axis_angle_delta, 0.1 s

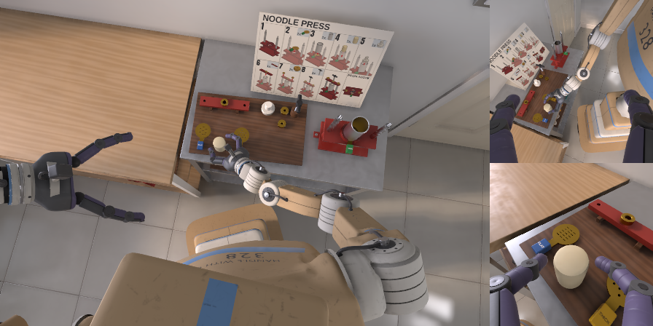R 449 -61 846, 74 35 -57, 43 -90 0, 59, tips 0 -38 146, 0 38 146. L 289 99 1364, -3 -77 -64, -100 5 -1, 126, tips 0 75 146, 0 -74 147. Base. Camera 155 -79 1921, 19 -4 -98, -25 -97 0

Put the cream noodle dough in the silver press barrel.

right position: 0.0 0.0 0.0; rotation: -0.13 0.97 -0.21 0.1; gripper: 5.3; thumb: 0.0 0.5 0.0; index: 0.0 -0.5 0.0
left position: 0.0 0.0 0.0
base: 0.0 0.0 0.0
